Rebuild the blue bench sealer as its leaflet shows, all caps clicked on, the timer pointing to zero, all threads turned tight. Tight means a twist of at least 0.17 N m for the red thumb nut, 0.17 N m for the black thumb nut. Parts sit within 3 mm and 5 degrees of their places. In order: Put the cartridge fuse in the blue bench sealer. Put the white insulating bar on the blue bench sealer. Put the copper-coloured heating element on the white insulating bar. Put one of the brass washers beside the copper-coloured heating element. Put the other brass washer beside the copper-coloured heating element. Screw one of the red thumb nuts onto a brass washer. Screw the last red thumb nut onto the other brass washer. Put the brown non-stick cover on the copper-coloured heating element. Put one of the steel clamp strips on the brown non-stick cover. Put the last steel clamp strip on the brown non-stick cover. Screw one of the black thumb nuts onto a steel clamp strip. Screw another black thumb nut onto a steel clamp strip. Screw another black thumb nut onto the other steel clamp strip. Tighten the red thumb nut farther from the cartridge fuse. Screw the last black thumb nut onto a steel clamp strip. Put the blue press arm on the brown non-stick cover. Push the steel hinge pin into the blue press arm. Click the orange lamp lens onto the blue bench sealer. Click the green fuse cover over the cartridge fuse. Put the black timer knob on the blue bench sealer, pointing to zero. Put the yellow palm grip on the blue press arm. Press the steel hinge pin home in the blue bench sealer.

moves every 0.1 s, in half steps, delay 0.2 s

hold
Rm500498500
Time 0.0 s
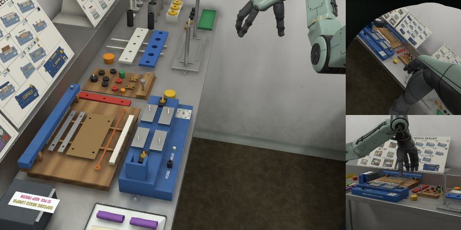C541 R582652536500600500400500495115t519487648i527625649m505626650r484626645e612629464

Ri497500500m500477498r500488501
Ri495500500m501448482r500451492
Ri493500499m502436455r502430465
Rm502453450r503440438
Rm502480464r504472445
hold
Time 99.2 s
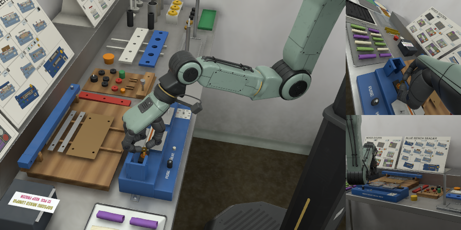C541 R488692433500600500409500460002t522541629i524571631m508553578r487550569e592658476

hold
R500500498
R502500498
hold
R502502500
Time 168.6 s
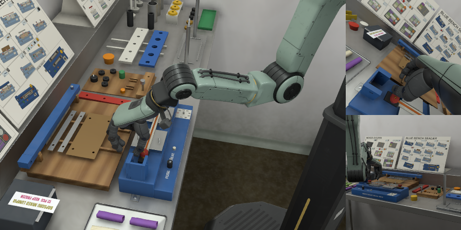C541 R479692437499600500402499520026t534539647i531584650m508583649r487549580e586657471

R526502465t486479504
R510500461t490471506
R498500464t495465507
R485504474t503463507
R476506483t508462506
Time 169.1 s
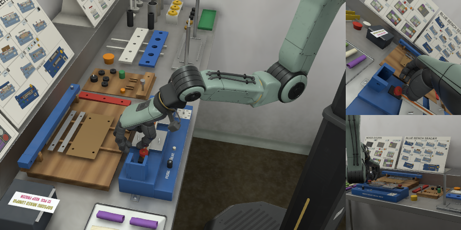C541 R483691434499600500402499520015t508550642i531584650m508583649r487549580e588657471

R477508495t514464505
R483508508t519470504
R496508521t523475504
R511510527t525482503
R527510523t523486502
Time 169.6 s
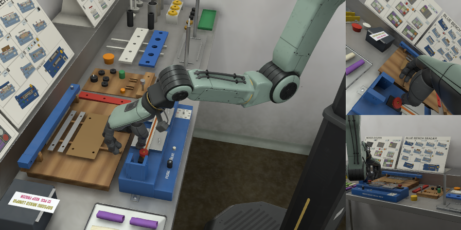C541 R476691434500600501402500518041t502524647i531584650m508583649r487549580e581656468

R536512514t519487501
R531514505t513486501
hold
Rt505480502
Rt504479502
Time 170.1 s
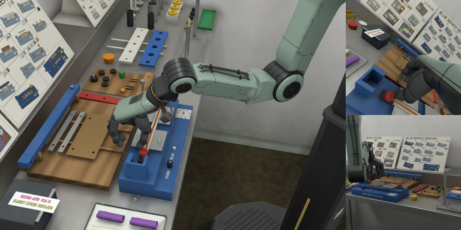C541 R479690440500600500402500519034t526530648i531584650m508583649r487549580e586657472

R511512493t498487501i500499500m500499500
R515502490t494495500i499500500m501500500
R520494486t494502500i499498500m500498500r500500498
R526492481t497510498i499495499m500495499r500500496
R530496476t501515497i499493499m499493498
R529500475t501498501i501501501m500501501r500500502
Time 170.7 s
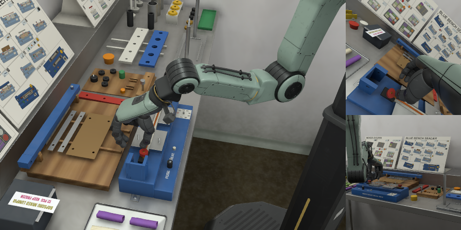C541 R481690439500600500402500519035t521529648i531583650m508583649r487549580e587657472

R526504477t502492502i501503501
R517510486
R507514495m500501500
R500510500t500499500
R496502500500496500500
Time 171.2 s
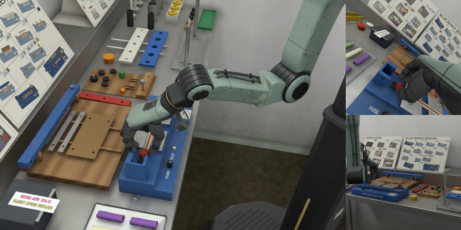C541 R488690433500600500402500519031t519531649i531581650m508582650r487549580e591658472

R498498498500472500500
R500500498500446500500
R500500500498436500500
R500500502498436500500
R500500502500452500500
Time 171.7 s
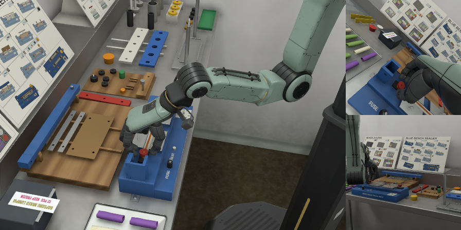C541 R488691433500600501400500504032t519530649i531582650m508582650r487549580e592658474

R500504500500478500500
hold
hold
hold
Rt500502500i500498500m500498500
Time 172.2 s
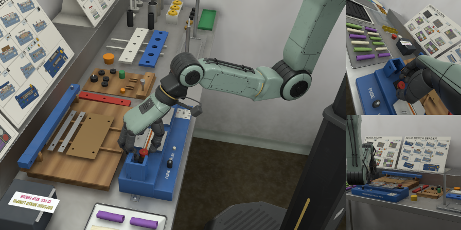C541 R488692433500600500407500464032t519530649i531582650m508582650r487549580e593658475

Rt500505500i500495500m500495500
Rt500505500i500495500
Rt500505500i500495500m500495500
Rt500504500i500495500m500495500
Rt500499500i500495500m500495500
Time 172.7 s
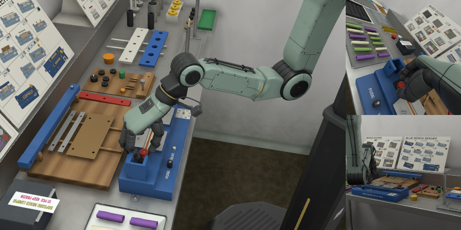C541 R488692433500600500406500465024t520534649i531578650m508578650r487549580e593658475

Ri500495500m500495500
Ri500495500m500500499
Rt500501500i500499500m500499500
Rt501512497i499495498m500494498r500500498
Rt502521494i498491496m500490496r500500496
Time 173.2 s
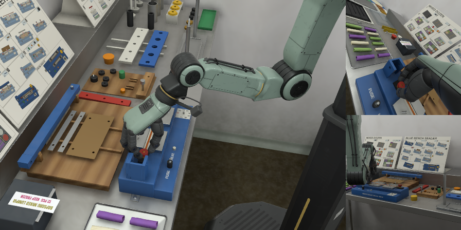C541 R488692433500600500406500465019t520534649i531571650m508573650r487549580e593658475

Rt501518495
R500500500500504500500t501519494i498490496m499490495r500500496
R500500500500526500500i498491497r500500497
R500500502500550500500r500500497
R500500502500560500500t502520494i498491497m500490496r500501497
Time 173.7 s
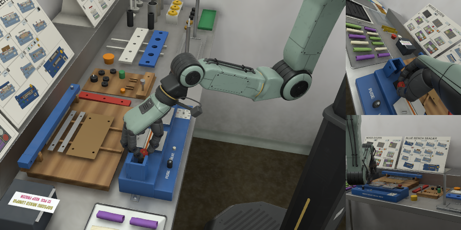C541 R488692433500600500406500466015t520537648i531570649m508572649r487549576e593658475

R498500502500564500500t504523493i498489496m500489495r500501497
R498500502500564500500t506519494i498491497m500489496r500501497
R500498504502566500500t508521494m499488495r500501497
R500500504502572500500t510524492i497491496m499487494r500501497
R500500504500576500500t511527491i497489496m499485493
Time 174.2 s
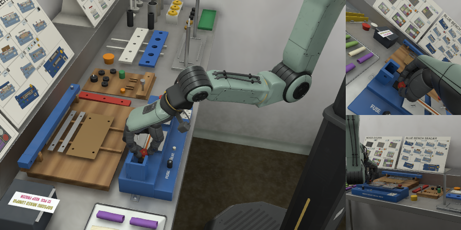C541 R488692432500600499402500520013t514538648i531568649m508572650r487550571e591658472

R501500506500580498500m499485493r500501499
R501500506502582498500t512527491
R503498506502558498500
R503498506502524498500t514527490
hold
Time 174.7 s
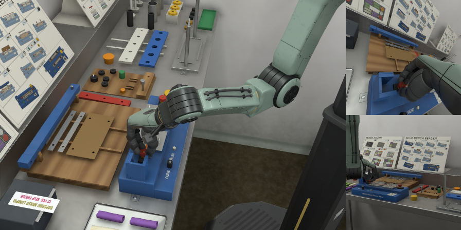C541 R488692433499600500440500580012t513538648i531567649m509572650r487551568e578654461

R505498506500502498500t517528490i498491496m498484492
hold
hold
Rt518527490
hold
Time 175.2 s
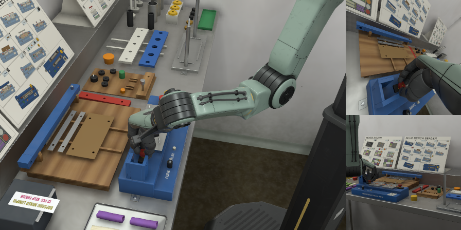C541 R488692433500600500448500585012t513539648i532567649m507572650r487551568e576653459

hold
hold
Rt517527490i496489495m500485493
hold
Rt518528490
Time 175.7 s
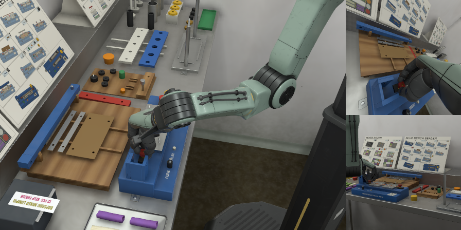C541 R488692433500600500448500585012t515539648i532567649m507572649r487551568e576653459

hold
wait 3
Rt518528489
hold
hold
hold
